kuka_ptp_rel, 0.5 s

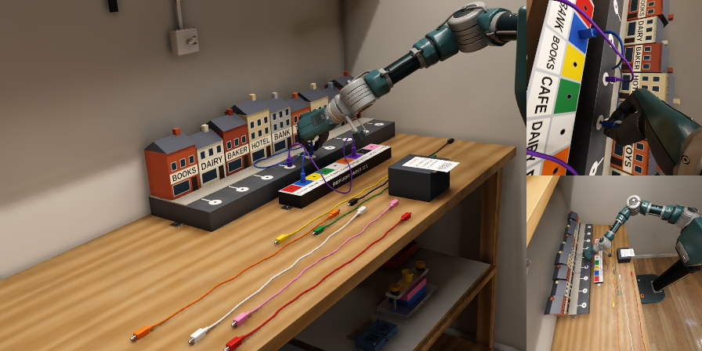R joints 89 32 -117 79 29 -34 28, 733 -135 80, 52 -45 -73, 64 77 -1, 3, tips 17 29 125, 17 50 125, 6 45 62, -10 44 55, -22 42 50. Torso joints 693. Base. Camera -219 1154 550, 62 -71 -32, -77 -64 -8

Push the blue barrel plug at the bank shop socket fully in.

PTP_REL {A1 -0.63, A2 -0.02, A3 0.14, A4 -0.50, A5 -0.53, A6 0.36, A7 0.17}
GRIP(0.0)
